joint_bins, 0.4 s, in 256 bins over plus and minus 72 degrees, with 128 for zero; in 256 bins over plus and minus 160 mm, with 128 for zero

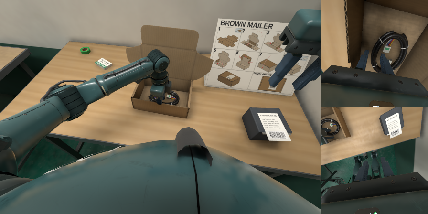R joints 115 55 -91 120 113 -100 70, 359 -209 341, -1 -1 -100, -5 -100 1, 36. L joints 54 17 -63 74 56 -91 134, 505 74 34, -3 -6 -100, 100 -8 -2, 34. Torso joints 436. Base. Head 9 54. Camera 101 12 554, 58 9 -81, 16 -99 0

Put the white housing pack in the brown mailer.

128 128 128 128 128 128 128 84 137 130 132 141 134 113 124 78 128 128 128 128 128 128
